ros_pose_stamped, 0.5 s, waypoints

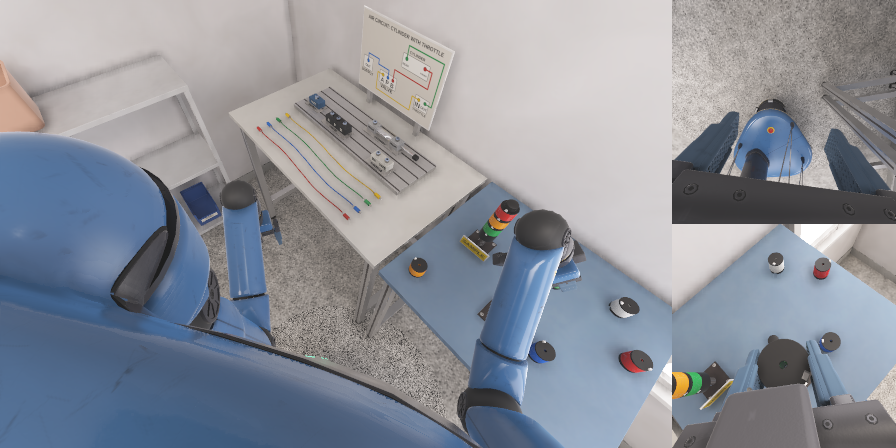R 556 -265 271, 30 -56 -77, -85 -52 5, 49. L 342 422 131, 3 1 -100, 74 -67 1, 94. Base. Camera 91 34 866, 47 27 -84, 49 -87 0
right_pose: {position: {x: 0.5557, y: -0.2651, z: 0.2712}, orientation: {x: 0.824, y: -0.453, z: 0.286, w: 0.185}}
right_gripper: {position: 0.0488}
left_pose: {position: {x: 0.3422, y: 0.4221, z: 0.1314}, orientation: {x: -0.914, y: -0.405, z: -0.015, w: 0.001}}
left_gripper: {position: 0.0940}
base: {forward: 0.0000, left: 0.0000, turn_left: 0.000}

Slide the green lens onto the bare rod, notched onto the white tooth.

right_pose: {position: {x: 0.5331, y: -0.2589, z: 0.2686}, orientation: {x: 0.778, y: -0.511, z: 0.308, w: 0.198}}
right_gripper: {position: 0.0389}
left_pose: {position: {x: 0.3420, y: 0.4222, z: 0.1315}, orientation: {x: -0.914, y: -0.405, z: -0.015, w: 0.001}}
base: {forward: -0.0002, left: 0.0001, turn_left: 0.000}
